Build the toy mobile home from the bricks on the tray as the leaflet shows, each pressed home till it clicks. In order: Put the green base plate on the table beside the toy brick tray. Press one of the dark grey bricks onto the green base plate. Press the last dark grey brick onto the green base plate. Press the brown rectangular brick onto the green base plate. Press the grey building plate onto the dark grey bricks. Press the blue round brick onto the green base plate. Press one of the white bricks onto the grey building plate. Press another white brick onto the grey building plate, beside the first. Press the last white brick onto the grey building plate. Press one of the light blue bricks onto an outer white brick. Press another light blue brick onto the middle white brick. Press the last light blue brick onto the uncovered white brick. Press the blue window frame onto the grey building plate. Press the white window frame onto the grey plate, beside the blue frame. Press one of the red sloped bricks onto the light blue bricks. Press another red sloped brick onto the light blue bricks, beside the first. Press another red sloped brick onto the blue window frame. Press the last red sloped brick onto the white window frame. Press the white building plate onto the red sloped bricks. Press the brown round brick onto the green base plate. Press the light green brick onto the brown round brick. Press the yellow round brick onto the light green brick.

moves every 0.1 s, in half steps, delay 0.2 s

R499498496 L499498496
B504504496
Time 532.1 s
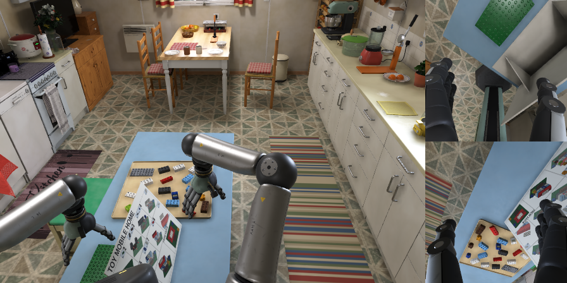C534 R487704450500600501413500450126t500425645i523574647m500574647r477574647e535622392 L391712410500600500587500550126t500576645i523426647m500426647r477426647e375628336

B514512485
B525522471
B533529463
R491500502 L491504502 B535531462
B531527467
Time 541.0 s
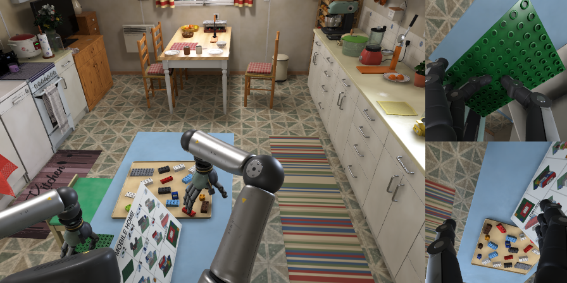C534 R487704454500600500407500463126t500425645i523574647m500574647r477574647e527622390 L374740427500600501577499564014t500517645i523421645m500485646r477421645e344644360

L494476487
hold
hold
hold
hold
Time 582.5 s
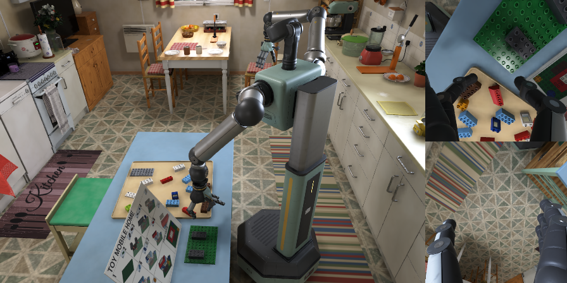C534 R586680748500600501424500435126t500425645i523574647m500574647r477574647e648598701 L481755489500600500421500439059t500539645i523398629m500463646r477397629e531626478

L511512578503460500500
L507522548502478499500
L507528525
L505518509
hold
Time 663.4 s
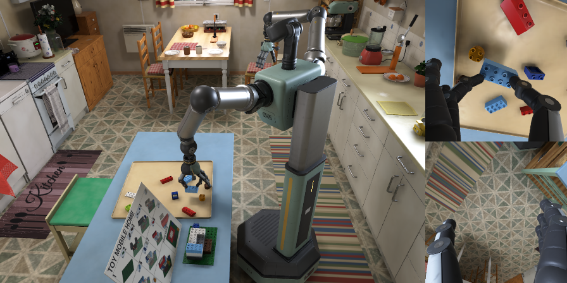C534 R586680748500600501424500435126t500425645i523574647m500574647r477574647e648598700 L467754527500600500405500470040t500530645i523414641m500473646r477418644e498617493

L508484407500436500500i500504502r500501501
L508484407500436500500
L508484410500436500500
L508484407498434501500
L509484409498436501500
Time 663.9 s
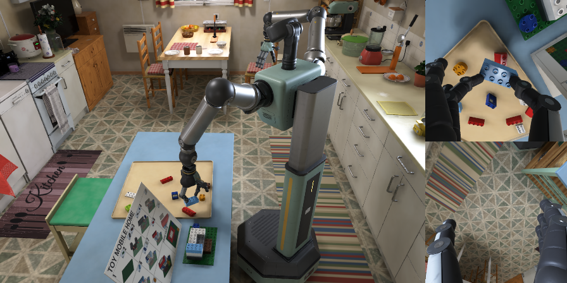C534 R586680748500600501424500435126t500425645i523574647m500574647r477574647e648598701 L469750501499600500440500420040t500530645i523421645m500473647r477421645e510611490

L508484407498436501500
L508484407500436500500e516518485
L508486407500436500500e512524483
L508492410500440500500e502528483
L506498421497460500500
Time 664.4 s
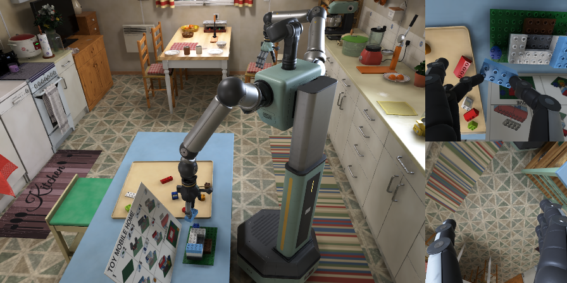C534 R586680748500600501424500435126t500425645i523574647m500574647r477574647e648598700 L470745476499600499498499400040t500530645i523421645m500473647r477422645e520612486

L506506437497484500500
L505516461500496500500
L504522482
L503516495
L504506499
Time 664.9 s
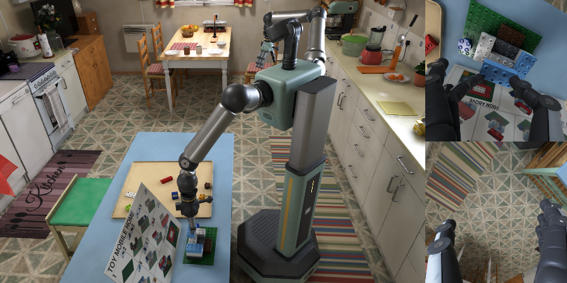C534 R586680748500600501424500435126t500425645i523574647m500574647r477574647e648598701 L471746460499600499524499403040t500530645i523421645m500473647r477422645e520616484

hold
hold
L503506498501502502500
L505512496503502500500
L503520498
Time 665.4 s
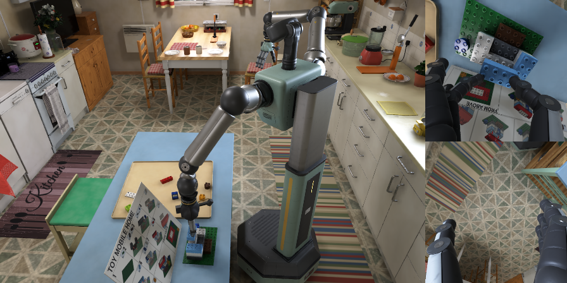C534 R586680748500600501424500435126t500425645i523574647m500574647r477574647e648598701 L471748459499600499523499403040t500530645i523421645m500473647r477422645e519617483

L503524498
L503520498
L505512496
L503510498
L502512499
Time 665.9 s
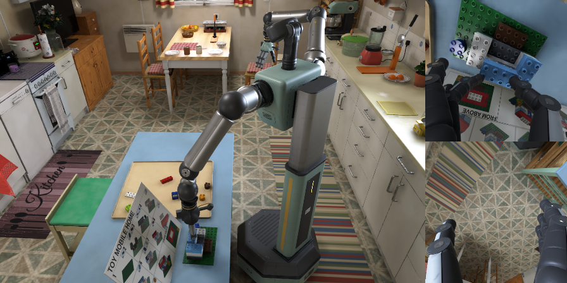C534 R586680748500600501424500435126t500425645i523574647m500574647r477574647e648598701 L471753458499600500523500403040t500530645i523421645m500473647r477422645e518621482

L503508500
hold
hold
L504508499
L504516499
L504520502
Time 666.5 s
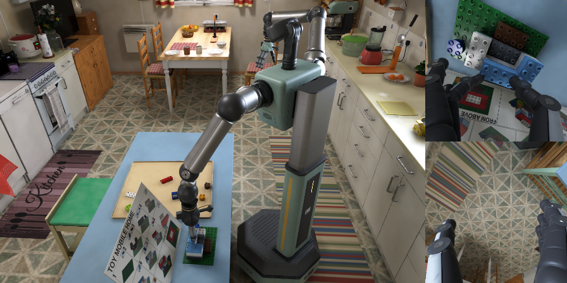C534 R586680748500600501424500435126t500425645i523574647m500574647r477574647e648598701 L471755458499600500523500403040t500530645i523421645m500473647r477422645e517623482

L504526502
L502530503
L504530502
L504530502
hold
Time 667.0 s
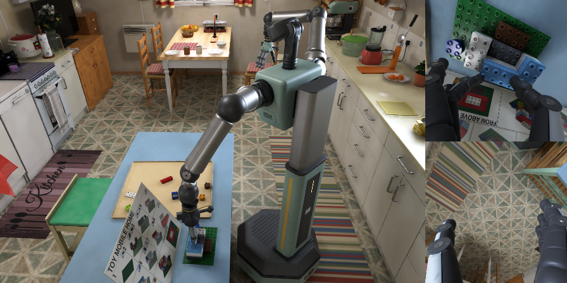C534 R586680748500600500424500435126t500425645i523574647m500574647r477574647e648598701 L471756458499600499523500403040t500531644i523421645m500473645r477422645e516624481

L504530502
hold
L504526502
L504512502
L504498499m500515497r500499499
L504496499t500493499i500494497m500510498r500493496
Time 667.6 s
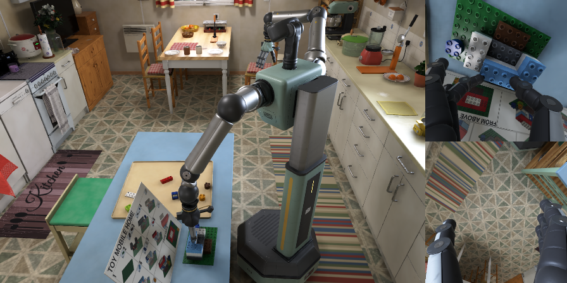C534 R586680748500600500424500435126t500425645i523574647m500574647r477574647e648598700 L471757458499600499523499403040t500530644i523421645m500473645r477422645e516624482

L504496499t500501500i500486492m500501500r500486492
L504496502501500502500t500506501i500481488m500494501r500478486
Lt500507501i500483488m500492501r500481487
Li500487490
Lt500503500m500496500
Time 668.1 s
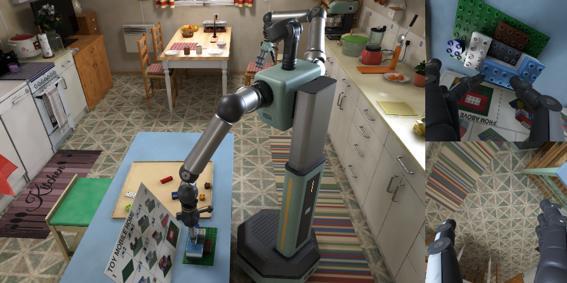C534 R586679748500600501424501435126t500425645i523574647m500574647r477574647e648598700 L471756458499600500523501403041t500531644i523410639m500473646r477410639e517623482

L503502498t500501500r500498498
L504498499
L504478505
L501458514t500502500m500498500r500498498
L499456547500504500500t500503500m500497500
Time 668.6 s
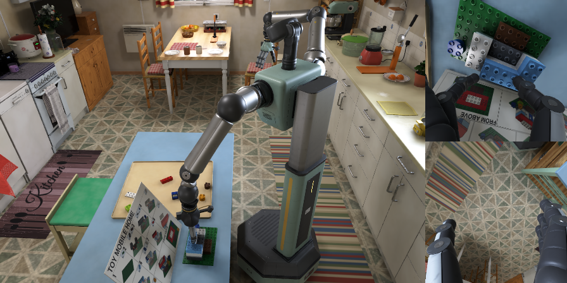C534 R586679748500600501424501435126t500425645i523574647m500574647r477574647e648598701 L471756458499600501523501403053t500536645i523398629m500465647r477399630e517623482

L496466585502510499500
L492482609502518499500
L489496621500522500500e467500510
L488506630500524500500t500501500e458512508
L489510628502526499500e446518509
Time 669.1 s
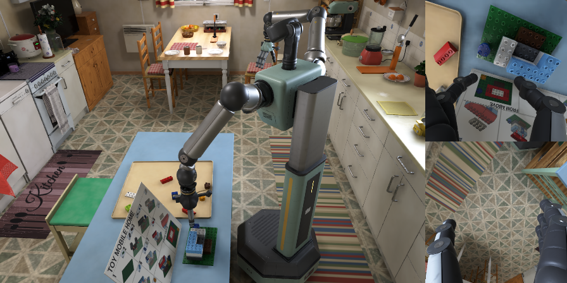C534 R586680748500600501424500435126t500425645i523574647m500574647r477574647e648598701 L469746475499600501515501401058t500538645i523398629m500463647r477399631e519614486

L491510624502526499500e437526511
L489510628502524499500e432534513
L490508626500524500500e424542517
L490508626500524500500e418550519
L489510628502524499500e412562524
